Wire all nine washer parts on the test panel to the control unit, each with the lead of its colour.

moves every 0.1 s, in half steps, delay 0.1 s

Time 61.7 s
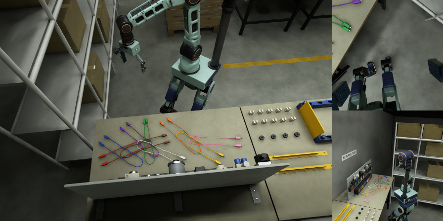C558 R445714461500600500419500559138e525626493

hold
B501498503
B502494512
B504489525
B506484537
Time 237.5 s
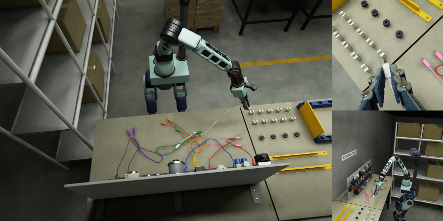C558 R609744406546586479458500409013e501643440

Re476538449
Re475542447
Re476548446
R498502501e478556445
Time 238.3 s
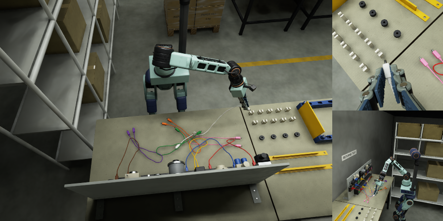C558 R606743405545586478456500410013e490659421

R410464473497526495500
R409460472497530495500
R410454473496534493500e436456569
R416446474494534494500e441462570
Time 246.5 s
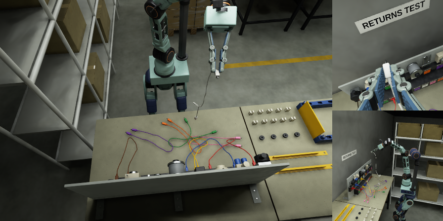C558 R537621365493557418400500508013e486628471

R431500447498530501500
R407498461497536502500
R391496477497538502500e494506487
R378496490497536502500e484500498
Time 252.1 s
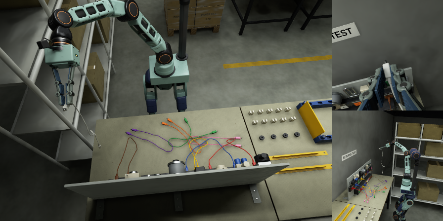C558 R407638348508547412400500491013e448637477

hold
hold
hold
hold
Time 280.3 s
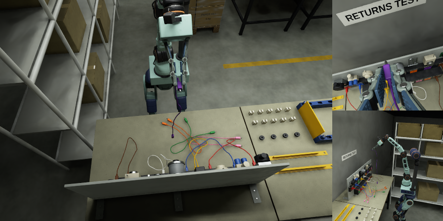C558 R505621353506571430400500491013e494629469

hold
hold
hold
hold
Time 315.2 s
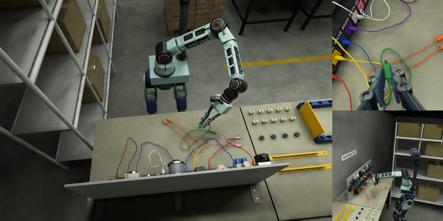C558 R545747379447577464443500582013e567671488

R543510442499432498500
R539510440499434498500
R542512436501434497500
R540516430501434497500
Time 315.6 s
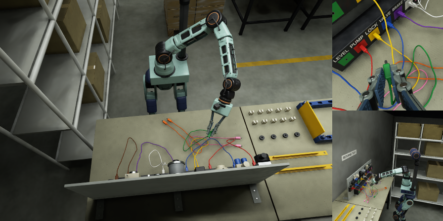C558 R554749366472577442410499543013e560660486

R536518423501438497500
R532520421501444497500e421464389
R521518426499462498500e446490404
R509516434
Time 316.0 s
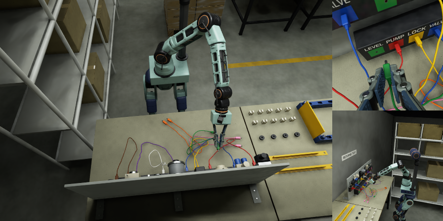C558 R563754350501577436400499498013e546651466

R504514459
R500508486
hold
hold
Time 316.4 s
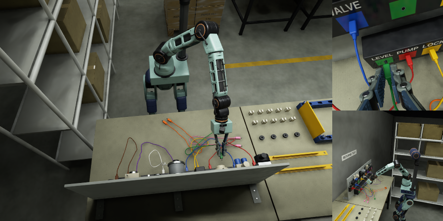C558 R564756341506577436400500491013e543653456

hold
hold
R507514488
R513528479
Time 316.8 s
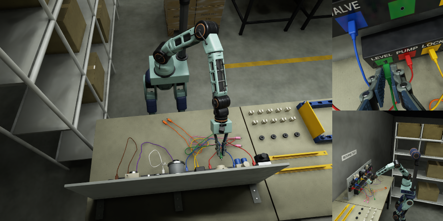C558 R564756341506577436400500491013e543653456

R514536478
R512536485
R508538490
R503542493
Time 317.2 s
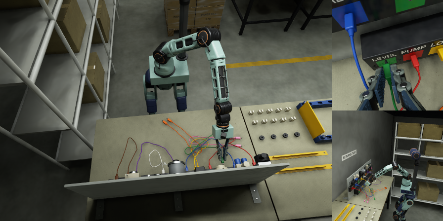C558 R567764337505577436400500491013e546659451

R501542497
R501540497
R501528494
R501514490
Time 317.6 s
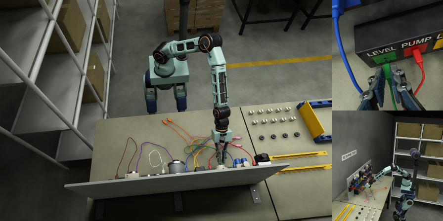C558 R567773336505577436400500491013e549664448

R499506488
R502504484
R503502479
R501500473
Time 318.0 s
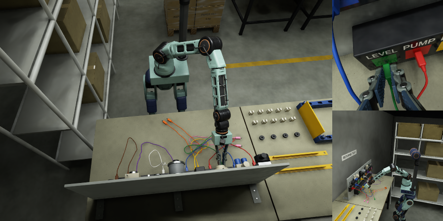C558 R568775333505577436400500491013e549666445

R501500466
R503502457
R502502463
hold
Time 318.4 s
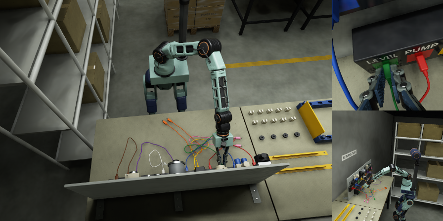C558 R568775331505579439400499491013e548668442

hold
R500500486
R499500503
R497500507
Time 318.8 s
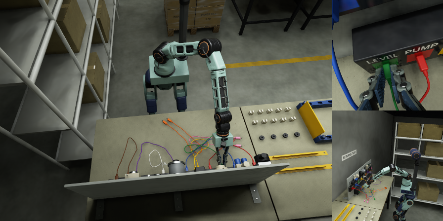C558 R568775331505578438400500491013e548667442

hold
hold
R497498502500500500521
hold
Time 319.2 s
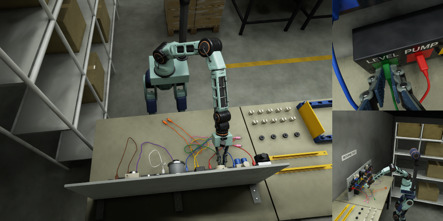C558 R568775331506577436400500491013e548667444

R498498504
hold
hold
hold
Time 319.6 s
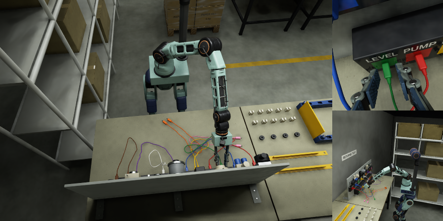C558 R567775332506577436400500491034e548666444

R499496503
R499478517
R498456537
R496430558
R493416572503498501500
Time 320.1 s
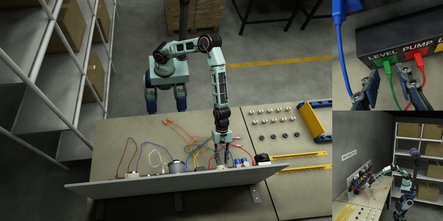C558 R567770336506577436400500491034e547662448

R492416575511490502500
R493426569519478504500
R497448564523466506500
R501468562524458508500
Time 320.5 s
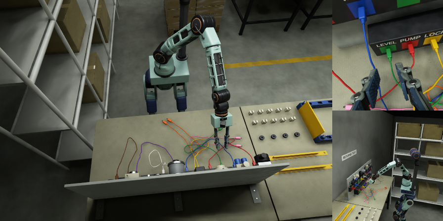C558 R566752352511581442402500482034e536645460

R505486562523448509500
R508502559517440508500
R511516553511436505500
R511524545506432501500
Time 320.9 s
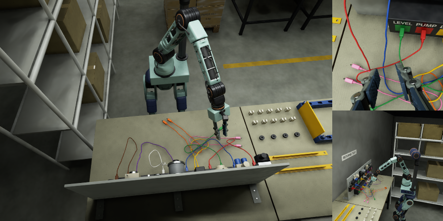C558 R567749365523589462415499447034e518638458

R509526539502432499500
R509526535499432496500e456508459
R509526532497432492500e455514453
R510526529498434489500
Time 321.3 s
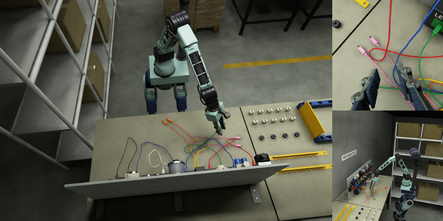C558 R569754374538590479452500412034e508638450

R506524527498434487500
R506524527497434485500
R506526527499434484500
R507528529502436484500
